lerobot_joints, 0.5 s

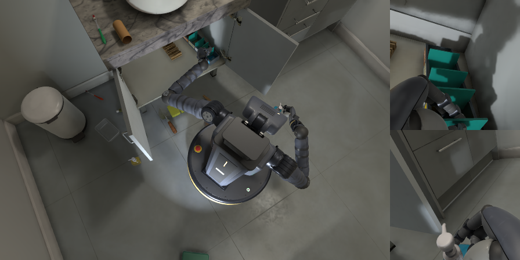R joints 17 35 -22 138 47 -66 71, 425 -43 348, -3 82 -57, 100 3 0, 11, tips 15 28 124, 15 62 125, 6 45 63, -10 43 56, -22 42 51. L joints -24 62 25 109 17 -54 126, 512 592 304, 81 -8 -58, -9 -100 2, 0, tips 16 -39 124, 20 -53 126, 5 -54 125, -10 -43 56, -22 -42 51. Torso joints 23. Base. Camera -375 -5 1621, 26 20 -94, 64 -76 1
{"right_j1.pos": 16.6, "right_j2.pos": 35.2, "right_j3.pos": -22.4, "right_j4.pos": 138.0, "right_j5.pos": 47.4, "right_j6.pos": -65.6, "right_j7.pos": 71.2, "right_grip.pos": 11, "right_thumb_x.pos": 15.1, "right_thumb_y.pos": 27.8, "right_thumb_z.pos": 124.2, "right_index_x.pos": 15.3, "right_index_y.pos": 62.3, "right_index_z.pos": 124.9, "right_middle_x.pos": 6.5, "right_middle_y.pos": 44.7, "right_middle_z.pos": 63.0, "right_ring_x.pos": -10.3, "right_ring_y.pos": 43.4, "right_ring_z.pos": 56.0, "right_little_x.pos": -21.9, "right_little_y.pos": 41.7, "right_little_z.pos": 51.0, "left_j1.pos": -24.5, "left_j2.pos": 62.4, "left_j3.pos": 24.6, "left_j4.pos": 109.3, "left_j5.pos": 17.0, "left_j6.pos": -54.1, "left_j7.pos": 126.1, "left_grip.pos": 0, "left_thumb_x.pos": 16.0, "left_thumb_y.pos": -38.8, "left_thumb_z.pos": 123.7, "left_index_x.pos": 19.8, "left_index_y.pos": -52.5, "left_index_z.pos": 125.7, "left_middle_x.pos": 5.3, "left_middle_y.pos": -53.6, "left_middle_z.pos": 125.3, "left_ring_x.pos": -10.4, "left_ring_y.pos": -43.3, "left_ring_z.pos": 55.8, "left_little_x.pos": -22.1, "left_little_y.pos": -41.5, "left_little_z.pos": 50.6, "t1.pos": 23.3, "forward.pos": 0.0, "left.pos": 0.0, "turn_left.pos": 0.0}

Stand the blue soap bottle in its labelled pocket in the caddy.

{"right_j1.pos": 16.6, "right_j2.pos": 35.2, "right_j3.pos": -22.3, "right_j4.pos": 138.1, "right_j5.pos": 47.4, "right_j6.pos": -65.6, "right_j7.pos": 71.2, "right_grip.pos": 0, "right_thumb_x.pos": 16.7, "right_thumb_y.pos": 40.4, "right_thumb_z.pos": 121.1, "right_index_x.pos": 17.3, "right_index_y.pos": 50.1, "right_index_z.pos": 120.9, "right_middle_x.pos": 6.4, "right_middle_y.pos": 44.8, "right_middle_z.pos": 63.1, "right_ring_x.pos": -10.6, "right_ring_y.pos": 42.8, "right_ring_z.pos": 56.5, "right_little_x.pos": -21.4, "right_little_y.pos": 41.7, "right_little_z.pos": 51.0, "left_j1.pos": -24.4, "left_j2.pos": 62.5, "left_j3.pos": 24.8, "left_j4.pos": 109.4, "left_j5.pos": 17.1, "left_j6.pos": -54.1, "left_j7.pos": 126.1, "left_grip.pos": 17, "left_thumb_x.pos": 15.6, "left_thumb_y.pos": -30.5, "left_thumb_z.pos": 124.0, "left_index_x.pos": 18.6, "left_index_y.pos": -62.6, "left_index_z.pos": 125.7, "left_middle_x.pos": 5.3, "left_middle_y.pos": -62.2, "left_middle_z.pos": 125.4, "left_ring_x.pos": -10.4, "left_ring_y.pos": -42.8, "left_ring_z.pos": 58.8, "left_little_x.pos": -21.6, "left_little_y.pos": -40.0, "left_little_z.pos": 53.6, "t1.pos": 23.5, "forward.pos": 0.0, "left.pos": 0.0, "turn_left.pos": 0.0}
